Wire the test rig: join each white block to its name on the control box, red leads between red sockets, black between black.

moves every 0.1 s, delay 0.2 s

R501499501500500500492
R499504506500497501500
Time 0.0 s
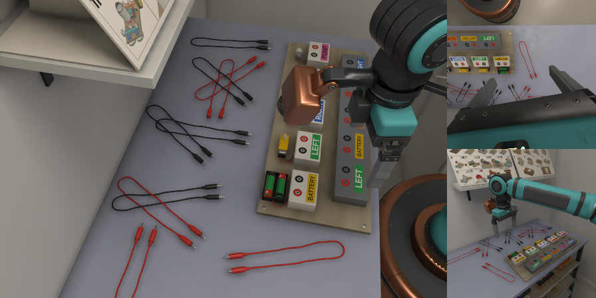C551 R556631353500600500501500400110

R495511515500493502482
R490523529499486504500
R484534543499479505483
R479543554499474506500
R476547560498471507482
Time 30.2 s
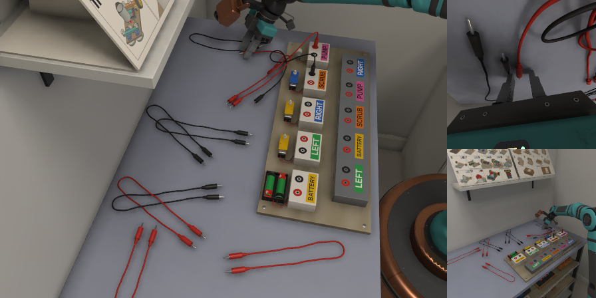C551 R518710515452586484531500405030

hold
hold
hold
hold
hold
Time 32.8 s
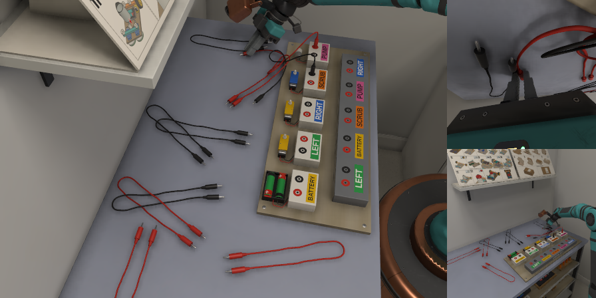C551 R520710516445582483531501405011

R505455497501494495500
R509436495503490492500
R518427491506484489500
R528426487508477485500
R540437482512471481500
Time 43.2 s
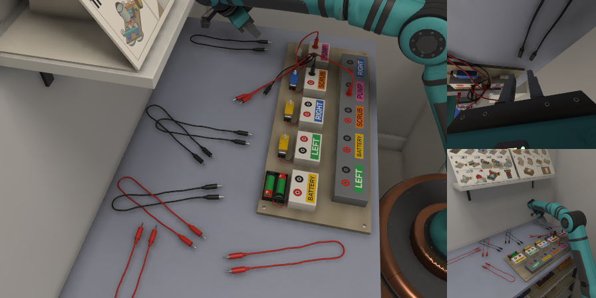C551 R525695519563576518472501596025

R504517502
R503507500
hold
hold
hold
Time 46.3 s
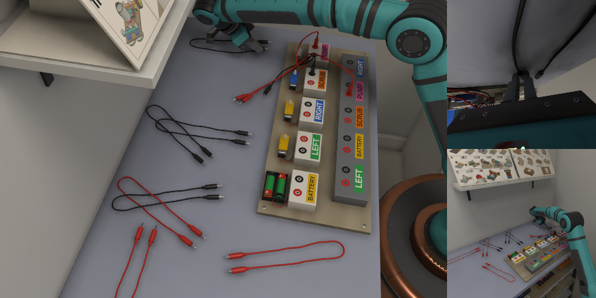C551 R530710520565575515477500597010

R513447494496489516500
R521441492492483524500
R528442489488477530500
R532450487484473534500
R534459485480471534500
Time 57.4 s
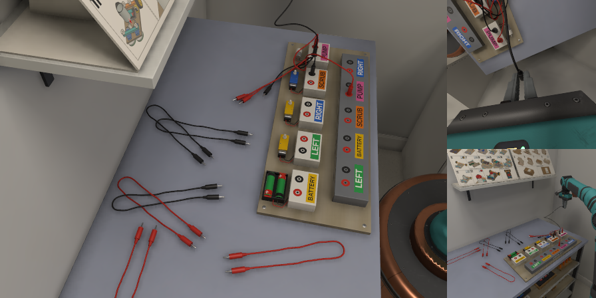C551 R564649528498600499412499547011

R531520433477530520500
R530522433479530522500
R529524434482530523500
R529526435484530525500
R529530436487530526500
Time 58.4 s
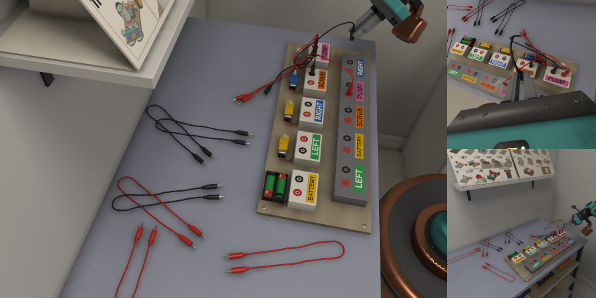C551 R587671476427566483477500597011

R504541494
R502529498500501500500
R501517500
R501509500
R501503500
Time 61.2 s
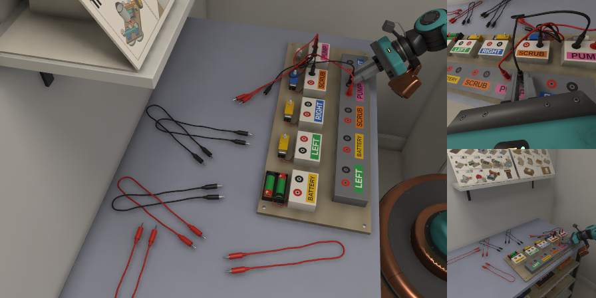C551 R589697470421560488485500599011

R500512500
R499511500
hold
hold
hold
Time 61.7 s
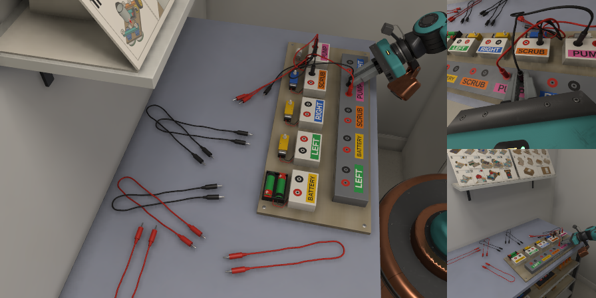C551 R589698470421559488485500599011

R500504501500500499500
R501501501500500500511
hold
hold
R501498500
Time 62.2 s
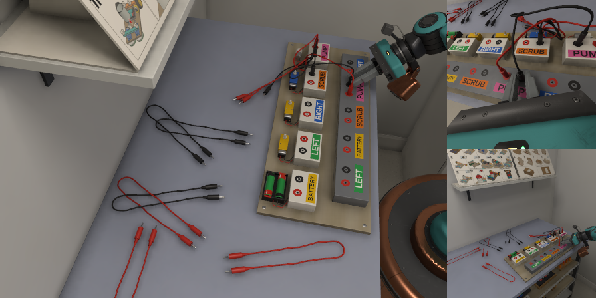C551 R589699471420559488485500599022

R503497500
R511490501
R519481502500499499497
R521464503501496498500
R515450502501490495496
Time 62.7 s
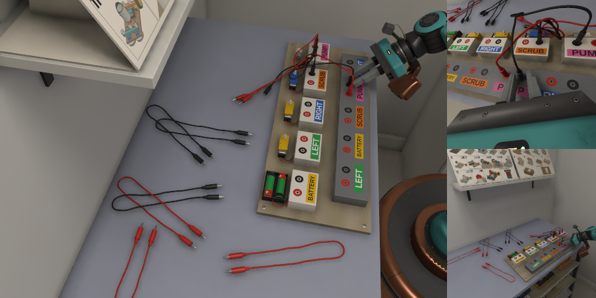C551 R591698471421560488485500599022

R499443500503479492500
R483446497504468488500
R470459496506459486500
R463473496508454486500
R460484495510451487500
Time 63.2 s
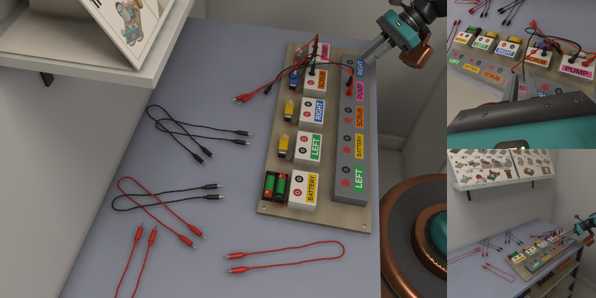C551 R591677471436570469456499590015

R459489495512450489500
R458492495513450491500
R459493495514451492500
R459495495515451495500
R458496495516451497500
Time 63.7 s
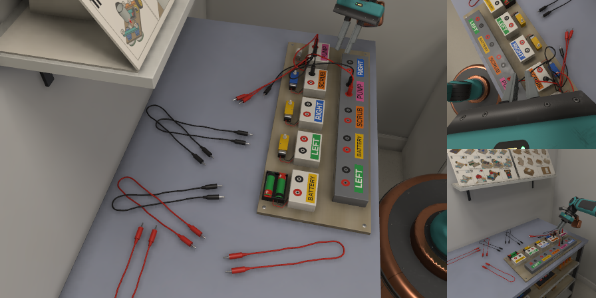C551 R574672470479585452408500540015

R458497496516451500500
R458498496516452502500
R458499496516452504500
R458499496516452506500
R457500496515451508500
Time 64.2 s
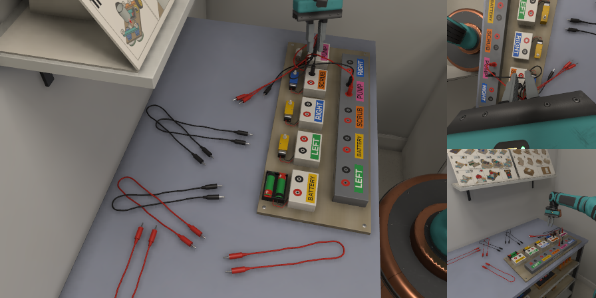C551 R556671468509595470404500471015

R456500497513451511500
R456502497511452513500
R456503496509452514500
R456505496508452515500
R455506496506451516500
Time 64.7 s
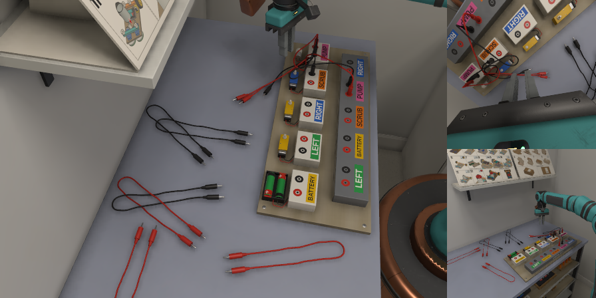C551 R540672468509599493440500420015

R455509496503451518500
R455513495501452518500
R456522495498453518500
R458533495497455517500
R468550497496466513500
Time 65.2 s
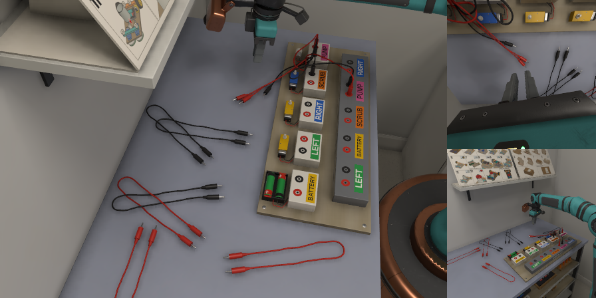C551 R519677466486599498513500401015

R479563498497478508500
R490561499498489505500
R496550499
R499531499
R500516499
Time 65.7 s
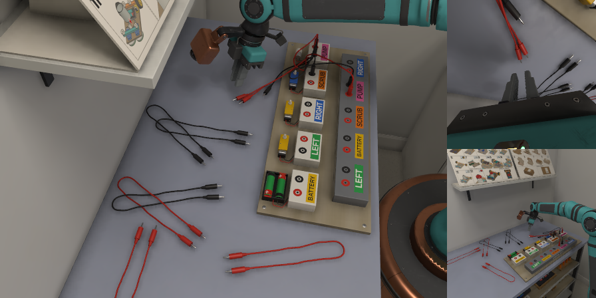C551 R509699465476596488546500411015

hold
hold
R501499499
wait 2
R498506497499499500500
R496514496
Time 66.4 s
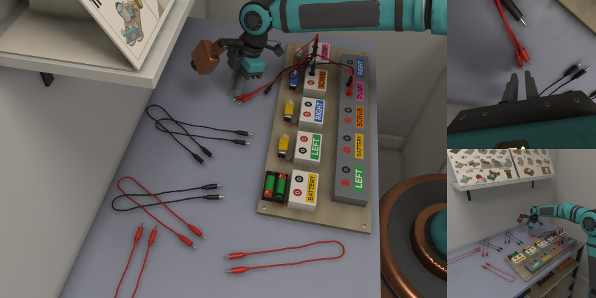C551 R509704465476596488546500411015

R495520496
R497519497500500500485
R499512498
hold
hold
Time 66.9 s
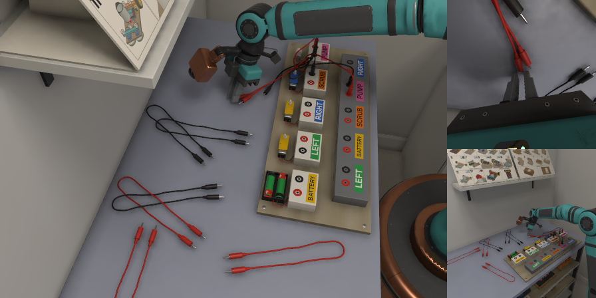C551 R507710464476596487546500411002

R501501500500499500500
R500501503500495500500
R498501506500491500500
R497500509500487500500
R496500510500485500500
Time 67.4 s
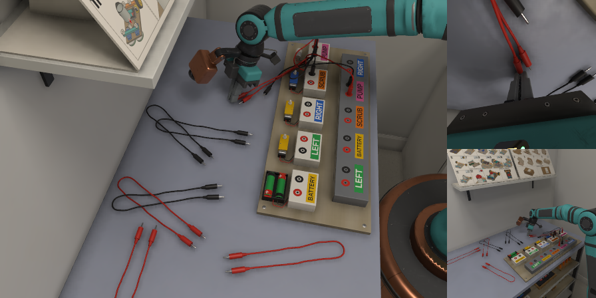C551 R507711465476596486550499413002

R496500510500485500500
R496500510500486500526
hold
R499499504500495501500
hold
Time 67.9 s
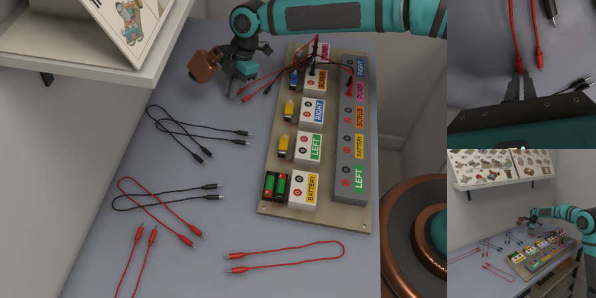C551 R505711469480596481566499425028

hold
R503498501496500505500
R505498502491500510500
R508498504486500516500
R510497506482500520500
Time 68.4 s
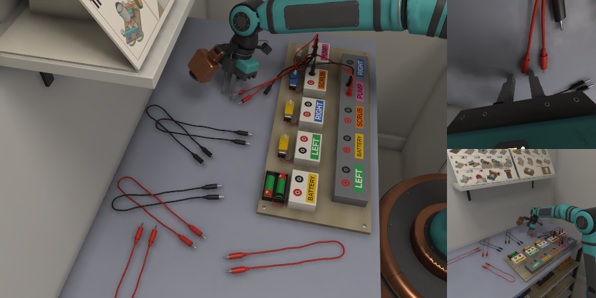C551 R506711470476594477567499426028

R510497507480500522500
R510496507480500522500
R509497507482500520500
R507497505486500516500
R505497503491500510500
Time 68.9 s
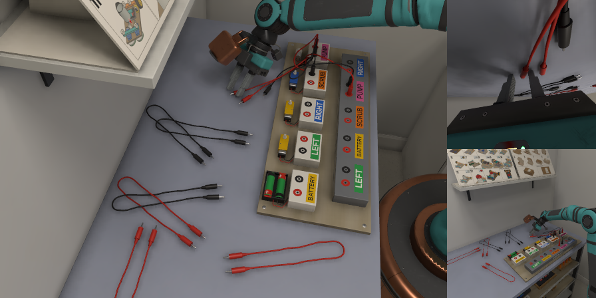C551 R509710472453577457567500426028

hold
hold
hold
hold
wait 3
R501499498
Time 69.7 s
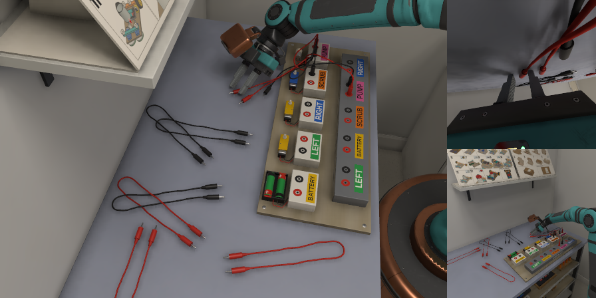C551 R510710473444566449567500426028

hold
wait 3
R502498500500500500493
R503498500500500500472
hold
hold
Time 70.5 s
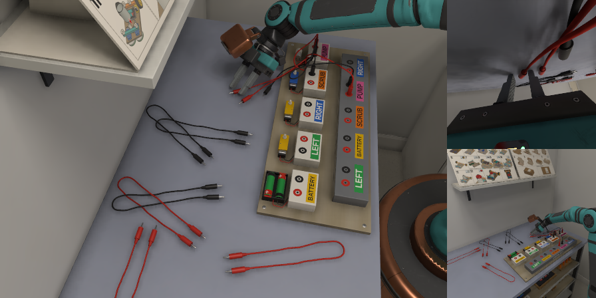C551 R510710473444566449567500426021

hold
R501497499
R502485499501501500500
R503469499502501499500
R505447499504502496500
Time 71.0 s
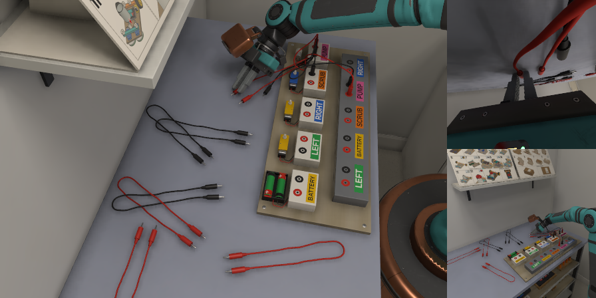C551 R511709473444566449567500426011

R509431500506502493500
R516422500511504488500
R525422500515506482500
R535432499521509475500
R544444499524512468500
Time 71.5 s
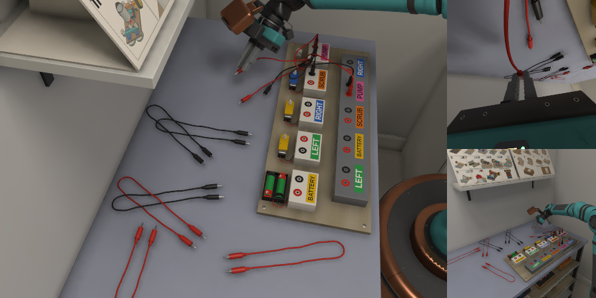C551 R515684473451577459564499423011

R552461500527514463500
R556474500527514460500
R558487500526514458500
R559495500524514456500
R559502499522515454500
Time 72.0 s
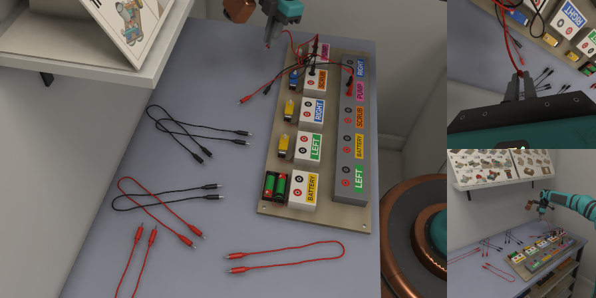C551 R535668473493600496549499413011

R559509499520515454500
R554524498517513458500
R546539498513511464500
R531551497508507475500
R518554497504504485500
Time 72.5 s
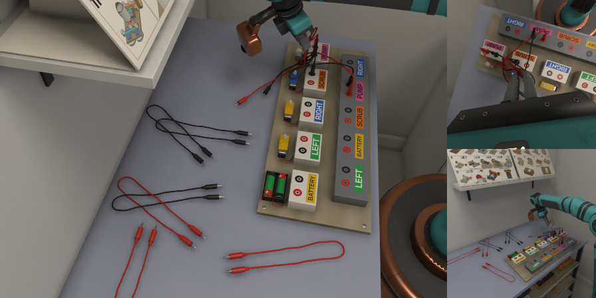C551 R558674473552584517530501405011

R508546498
R504533499
R502519499
R501510499
hold
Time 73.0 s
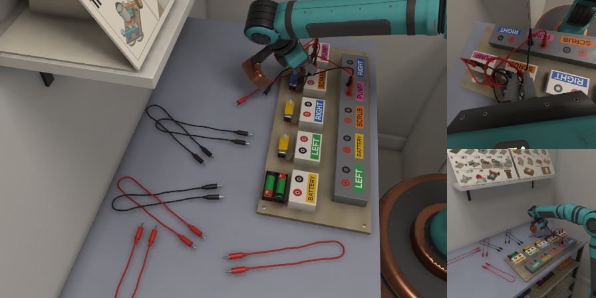C551 R562690473564575518526500404011

hold
R501500499
hold
R501499499
hold
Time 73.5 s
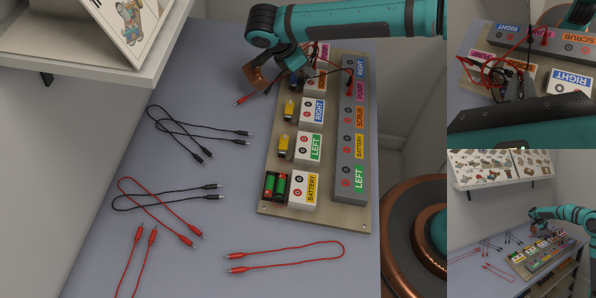C551 R562693473563575517526500404011

R501492499
R501480499
R501467498
R500459495
R498464488
R496477477
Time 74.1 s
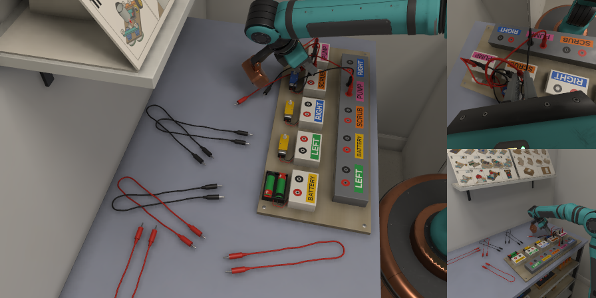C551 R562688473563576517527500404011

R495494474500500499500
R496509479
R499519488
R500523495
R501523497
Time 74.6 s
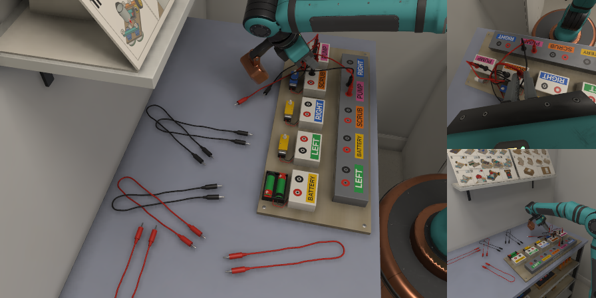C551 R560680465563575518527500404011

R501523499
R501522500
R502521503
R503517509
R505510518
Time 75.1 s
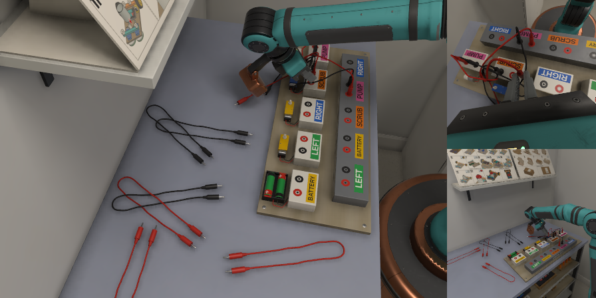C551 R560690464564575517526500404011

R505503522
R505497520
R504495513
hold
hold
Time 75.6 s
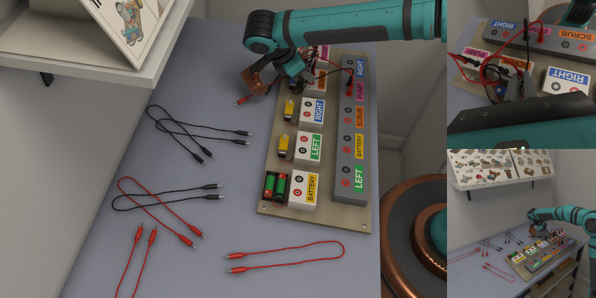C551 R562694472564575517526500404011

R501498500
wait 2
R501500500
R501501500
R501503500
R501504499501500500500
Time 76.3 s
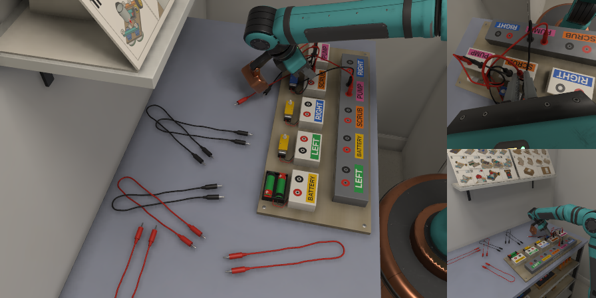C551 R562694473564575517527500404011

R501505499
R501506499
R501506499
R501507499
R501507499500500501500
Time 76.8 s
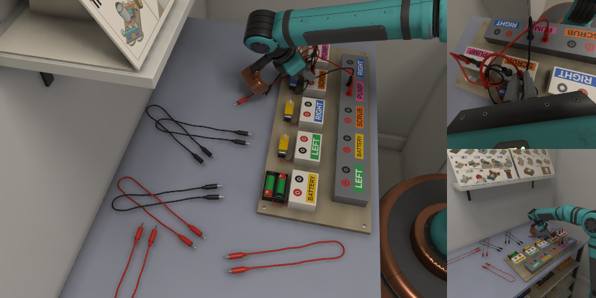C551 R562696473564575518526500404011

R502508500
R502508500499500502500
R502509500
R502510500
hold
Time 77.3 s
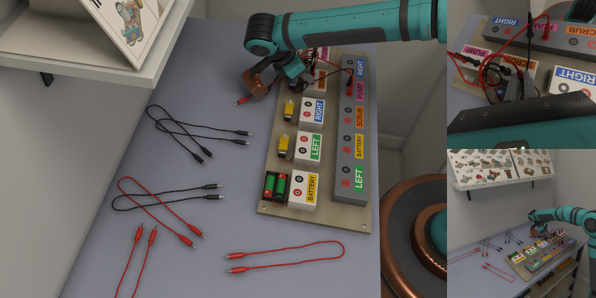C551 R562699473563575517526500404011

R502507500
hold
hold
R501503500500500501500
R501500500500500500511
R501499500
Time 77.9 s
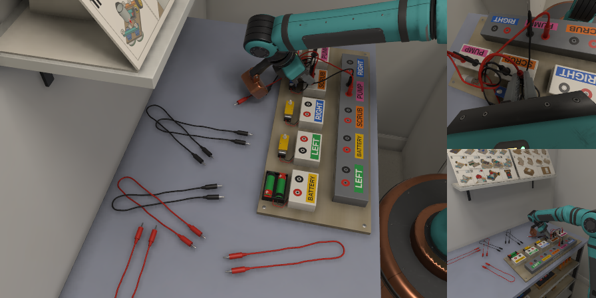C551 R562699473564575518526500404011

R501498500
hold
R500495498
R493489497
R486478495
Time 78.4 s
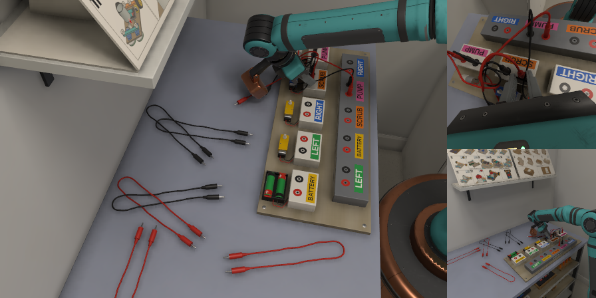C551 R562699473564575517526500404022

R481462494500499503500
R480447494498498506500
R479440495495495516500
R475442496491492525500
R468456497487489535500
